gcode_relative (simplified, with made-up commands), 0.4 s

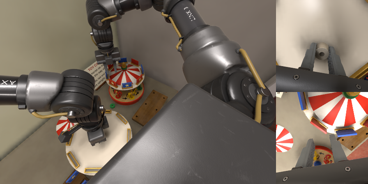R 551 -299 302, 0 0 -100, -48 -88 0, 32. L 323 -55 263, 2 7 -100, 93 -36 0, 25. Base. Camera 103 -52 763, 43 -43 -80, -71 -71 0

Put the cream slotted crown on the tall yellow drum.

T2 G91 G1 X0.3 Y2.3 Z-12.9 A-2.8 B1.2 C0.0 S16.8
